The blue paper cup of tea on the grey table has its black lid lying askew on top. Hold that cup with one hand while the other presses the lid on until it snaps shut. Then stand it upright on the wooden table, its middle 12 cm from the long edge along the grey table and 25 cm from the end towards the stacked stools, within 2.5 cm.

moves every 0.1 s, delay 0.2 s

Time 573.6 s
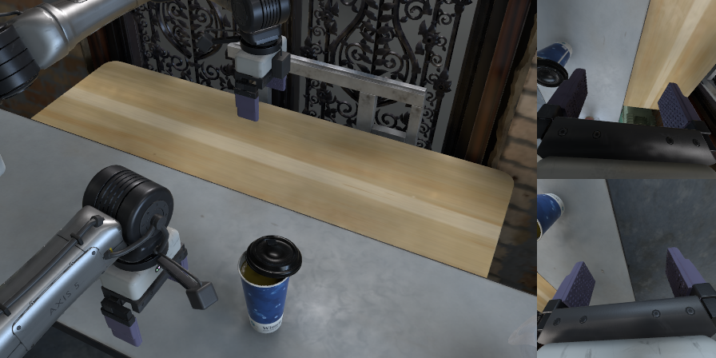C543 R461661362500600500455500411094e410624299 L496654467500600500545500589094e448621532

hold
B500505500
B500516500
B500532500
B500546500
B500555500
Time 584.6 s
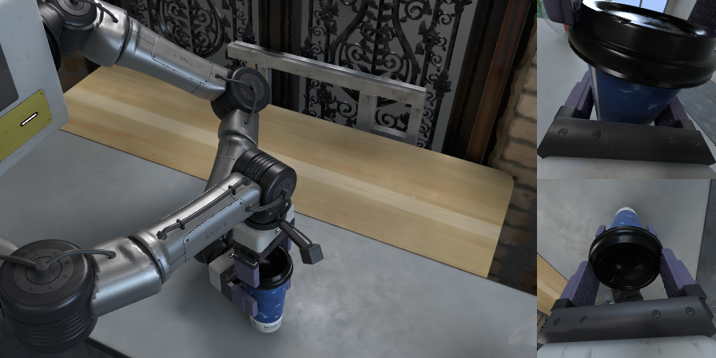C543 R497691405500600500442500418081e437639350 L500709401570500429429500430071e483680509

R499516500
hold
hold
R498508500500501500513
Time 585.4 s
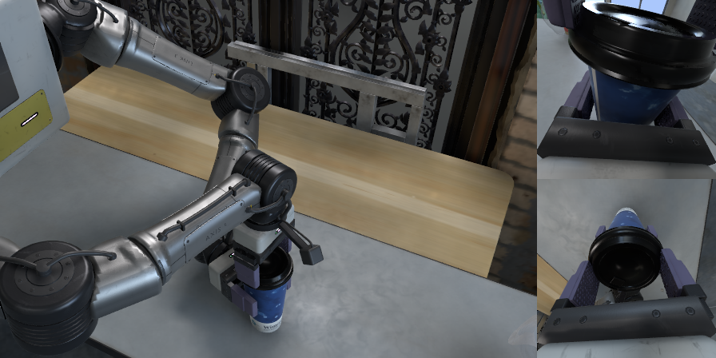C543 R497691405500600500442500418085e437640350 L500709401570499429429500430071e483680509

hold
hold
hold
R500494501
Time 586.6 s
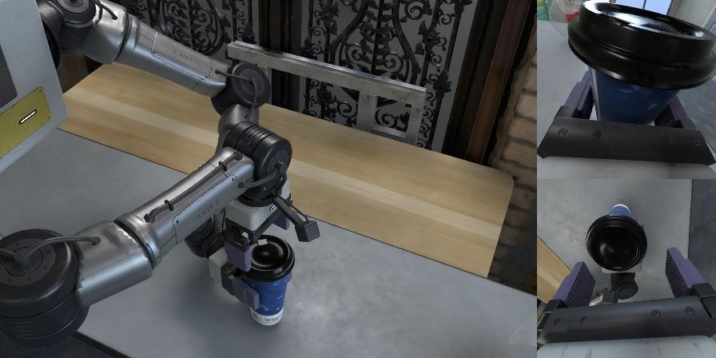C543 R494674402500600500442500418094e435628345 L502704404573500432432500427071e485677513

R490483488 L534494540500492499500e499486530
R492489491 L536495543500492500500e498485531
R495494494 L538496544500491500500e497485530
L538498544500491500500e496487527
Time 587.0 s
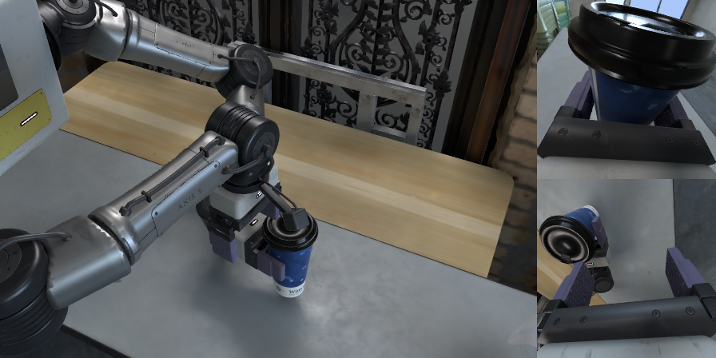C543 R489664396500600500442500418094e431624339 L514700419580500440440500420071e484670525

R500498499 L538499544500491500500e495487525
L537500544500491500500e495487523
L537500545500491500500e494489521
L537501544500491500500e494490519
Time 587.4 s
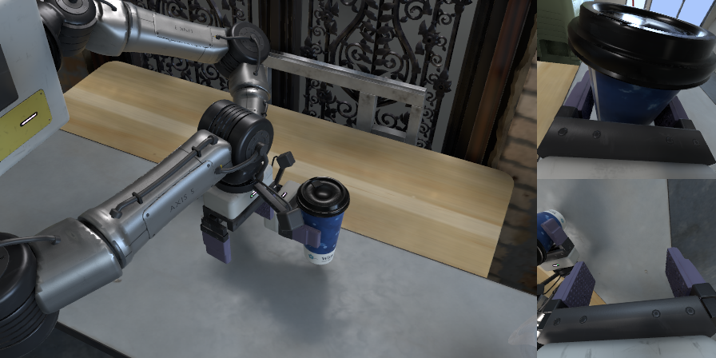C543 R489663395500600500442500418094e431623338 L530699438587500450450500413071e482665536

L538502544500491500500e495490516
L537503544500492500500e496491514
L537503545500491499500e496493512
L536505544500491500500e497496508
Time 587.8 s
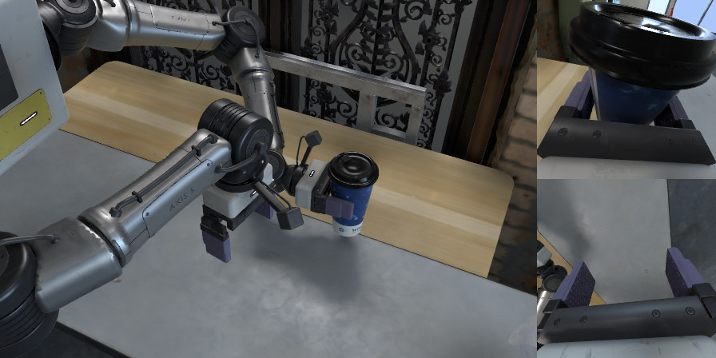C543 R489663395500600500442500418094e431623338 L546701457592500462462500408071e480661543

L535507542500491500500e498498504
L532511538500492500500e499501501
L527515532500493500500e500505497
L518520522500494500500e500509493
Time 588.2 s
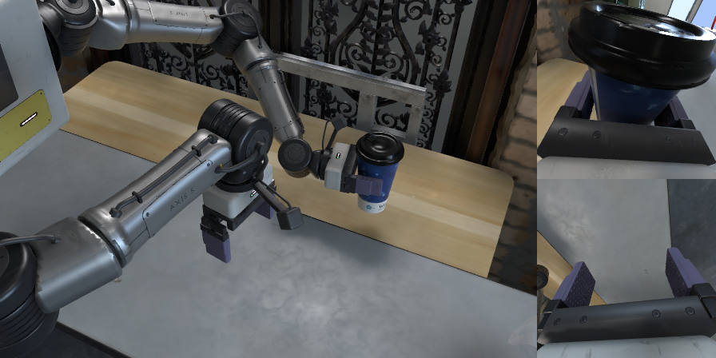C543 R489663395500600500442500418094e431623338 L561703475596500474474500404071e479660546

L510521513500495500500e501511490
L504519505
L501514501500498500500
L500506500
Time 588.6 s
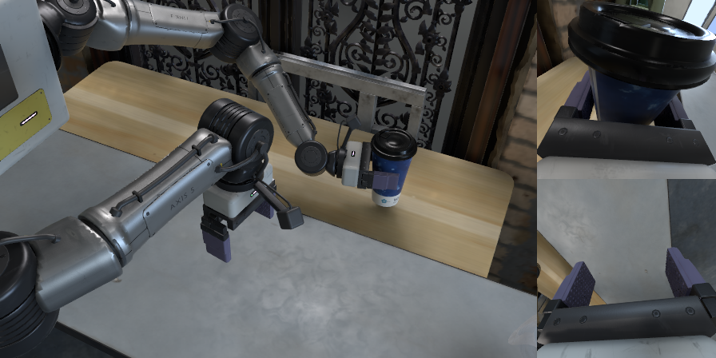C543 R489663395500600500442500418094e431623338 L568712484598500481481500402071e479664542

L501501500
hold
hold
hold
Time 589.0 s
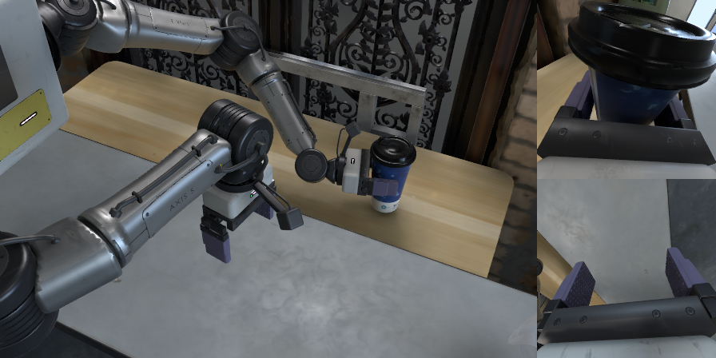C543 R489663395500600500442500418094e431623338 L568715484598500483483500402071e479665541

hold
L500500500
L501503500
L501505500
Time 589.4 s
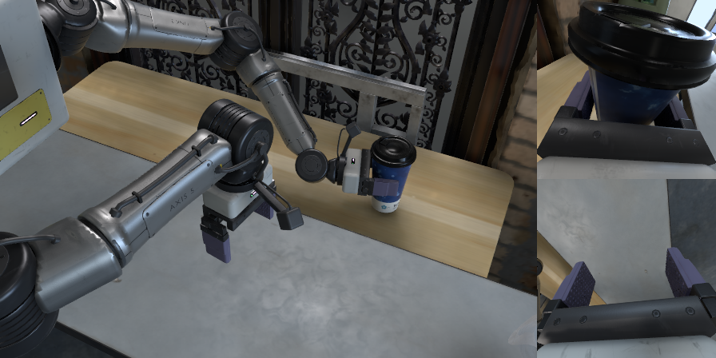C543 R489663395500600500442500418094e431623338 L568715484598500483483500402071e479665541

L500505500
L500504500
L501504500
L501505500
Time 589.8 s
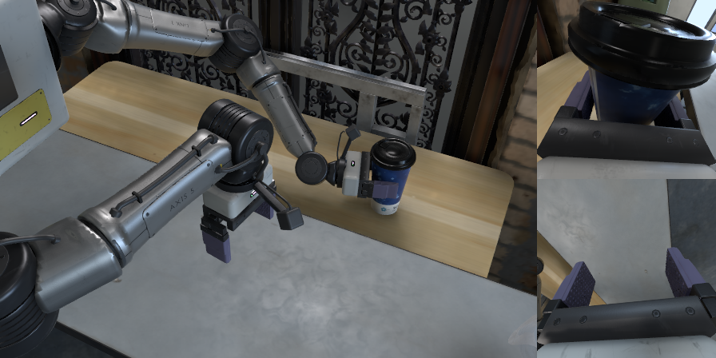C543 R489663395500600500442500418094e431623338 L567717484598500483483500402071e479667540

L500499500
hold
hold
hold
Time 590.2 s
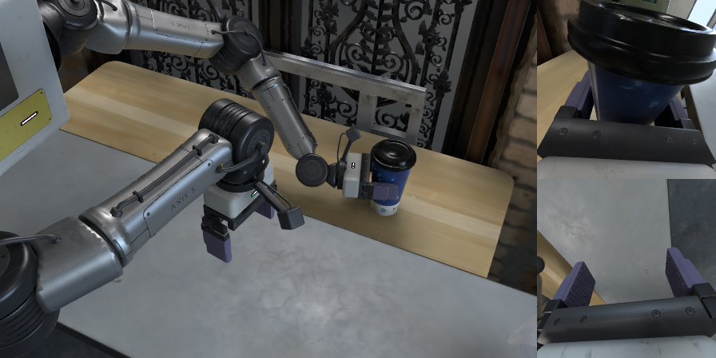C543 R489663395500600500442500418094e431623338 L567717484598500483483500402071e479667540

hold
hold
L500500500500500500511
L500501500500500500523
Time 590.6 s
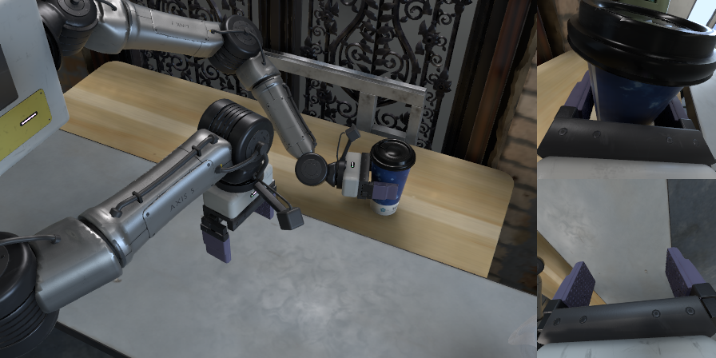C543 R489663395500600500442500418094e431623338 L568717484598500483483500402071e479667540

L501500500
hold
hold
hold
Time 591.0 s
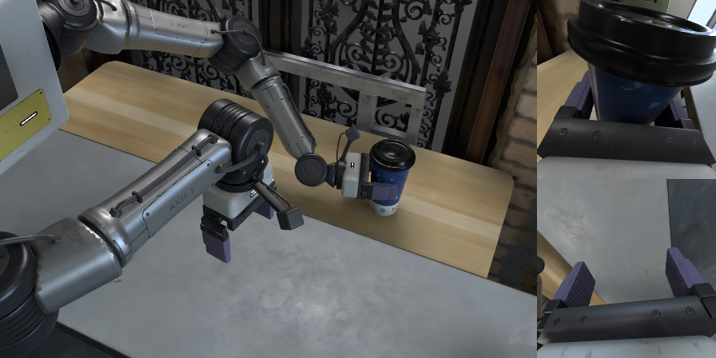C543 R489663395500600500442500418094e431623338 L568717484598500483483500402080e479667540

hold
L499501501
L493500502
L484500503
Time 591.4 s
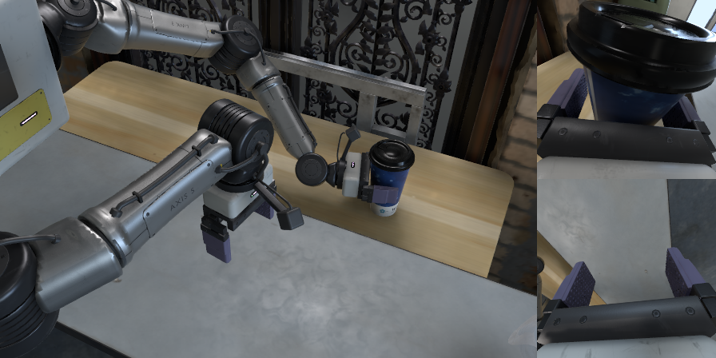C543 R489663395500600500442500418094e431623338 L568717484598500483483500402094e479667540

L474499505
L466497506
L460492507e489489523
L457488508e489486524
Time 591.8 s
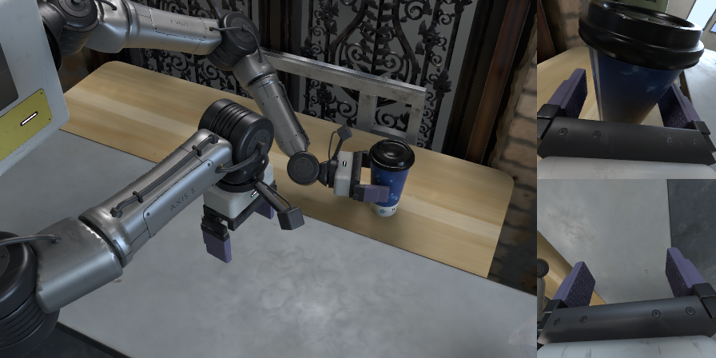C543 R489663395500600500442500418094e431623338 L560717485598500483483500402094e476665546

L463483507
L472482505
L483484503
L491489501
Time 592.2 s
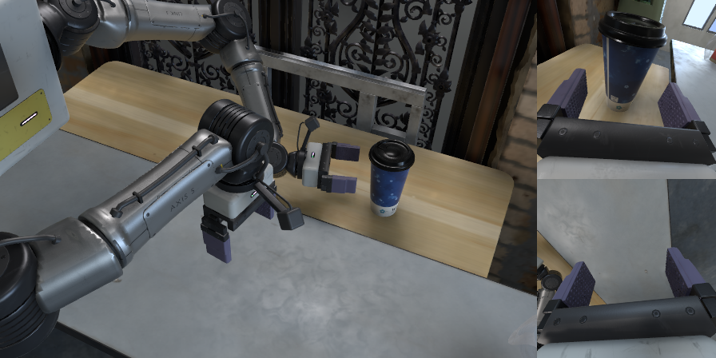C543 R489663395500600500442500418094e431623338 L543711488599500483483500401094e471660556

L496494500
hold
hold
hold
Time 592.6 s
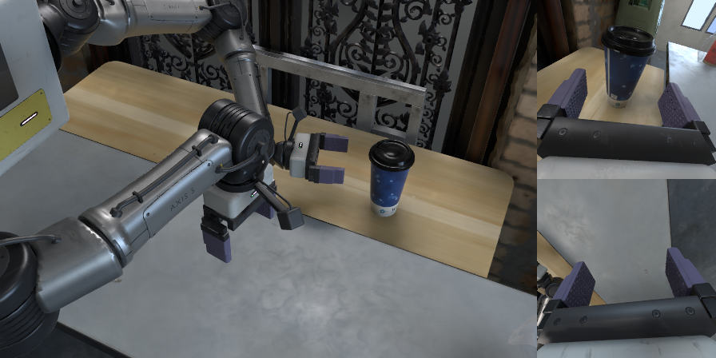C543 R489663395500600500442500418094e431623338 L539707489598500483483500402094e470658558

hold
hold
hold
hold
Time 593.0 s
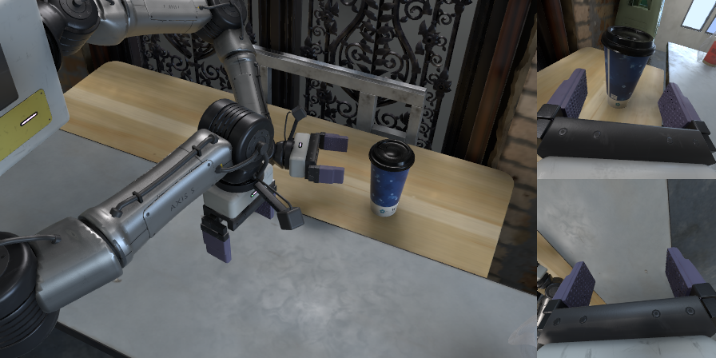C543 R489663395500600500442500418094e431623338 L539707489598500483483500402094e470658558

hold
hold
hold
hold
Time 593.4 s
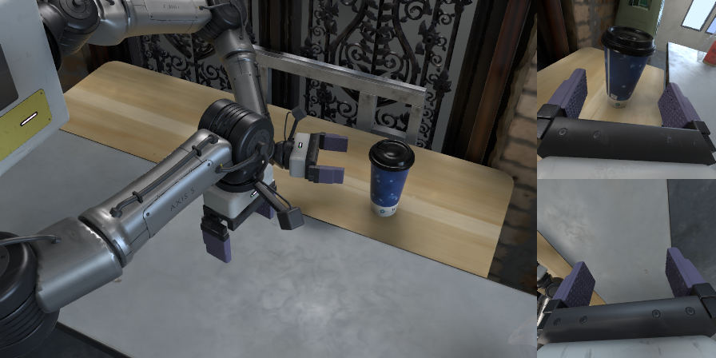C543 R489663395500600500442500418094e431623338 L539707489598500483483500402094e470658558

done
